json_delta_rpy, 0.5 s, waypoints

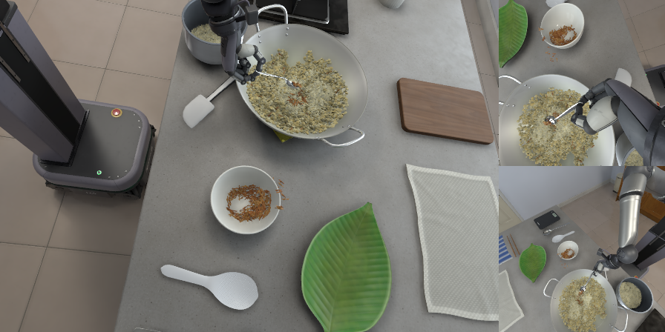R 614 -115 160, 85 10 -52, -40 -52 -75, 0, tips 15 32 90, 16 42 91, 5 38 52, -8 37 47. Camera 548 -543 682, 11 37 -92, 98 9 15

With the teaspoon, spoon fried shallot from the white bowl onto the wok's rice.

{"arm": {"position": {"x": 16.8, "y": 5.1, "z": 3.1}, "rotation": {"roll": -26.4, "pitch": 18.8, "yaw": 13.5}, "thumb": {"thumb_x": 2.1, "thumb_y": 7.6, "thumb_z": -3.8}, "index": {"index_x": 2.0, "index_y": -6.9, "index_z": -4.8}, "middle": {"middle_x": 0.0, "middle_y": 0.1, "middle_z": 0.0}, "ring": {"ring_x": 0.0, "ring_y": -0.5, "ring_z": 0.4}}}
